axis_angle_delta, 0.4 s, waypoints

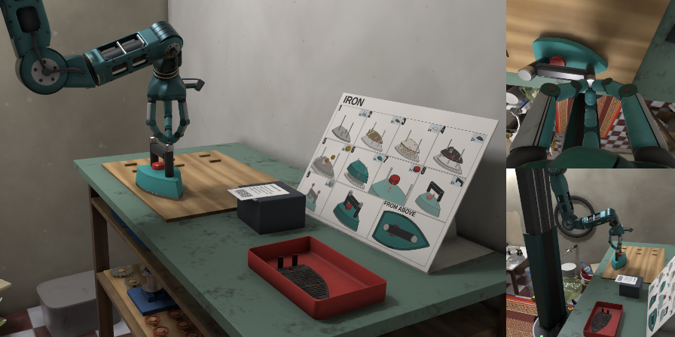R 398 143 156, 0 0 -100, -14 -99 0, 6, tips 0 -13 151, 10 6 151, -8 5 151. Base. Camera 238 -1181 440, 26 93 -26, 96 -27 1

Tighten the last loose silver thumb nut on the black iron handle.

position: 0.1 0.0 -1.0; rotation: 0.00 0.01 1.00 27.9; gripper: 1.1; thumb: 0.0 -0.1 0.2; index: 0.2 0.1 0.2; middle: -0.4 0.2 0.2
base: 0.0 0.0 0.0
